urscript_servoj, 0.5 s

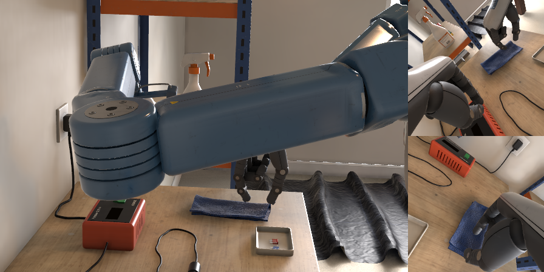R joints 101 27 -121 121 43 -47 79, 604 38 53, 0 0 -100, 78 62 0, 21, tips 21 37 177, 21 96 178, 9 62 106, -14 57 94, -30 56 85. L joints 58 71 -57 112 95 -61 -23, 649 333 153, 0 -1 -100, -53 85 -1, 0, tips 19 -56 175, 25 -74 179, 9 -65 84, -14 -62 75, -33 -61 68. Torso joints 419. Camera -476 1171 589, 73 -64 -24, -66 -75 3
servoj([1.7694, 0.4756, -2.1192, 2.1158, 0.7505, -0.8162, 1.3856]) # right
rq_move(216) # right
set_thumb([0.021, 0.037, 0.177]) # right
set_index([0.021, 0.096, 0.178]) # right
set_middle([0.009, 0.062, 0.106]) # right
set_ring([-0.014, 0.057, 0.094]) # right
set_little([-0.030, 0.056, 0.085]) # right
servoj([1.0208, 1.2361, -0.9942, 1.9605, 1.6645, -1.0707, -0.3989]) # left
rq_move(255) # left
set_thumb([0.019, -0.056, 0.175]) # left
set_index([0.025, -0.074, 0.179]) # left
set_middle([0.009, -0.065, 0.084]) # left
set_ring([-0.014, -0.062, 0.075]) # left
set_little([-0.033, -0.061, 0.068]) # left
set_torso([0.419])

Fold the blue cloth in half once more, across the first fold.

servoj([1.7640, 0.4744, -2.1190, 2.1139, 0.7448, -0.8177, 1.3872]) # right
set_index([0.022, 0.096, 0.179]) # right
set_middle([0.009, 0.062, 0.105]) # right
servoj([1.0233, 1.2349, -0.9940, 1.9570, 1.6678, -1.0802, -0.3998]) # left
set_thumb([0.020, -0.048, 0.176]) # left
set_index([0.025, -0.078, 0.180]) # left
set_middle([0.009, -0.061, 0.106]) # left
set_ring([-0.014, -0.057, 0.094]) # left
set_little([-0.030, -0.056, 0.085]) # left
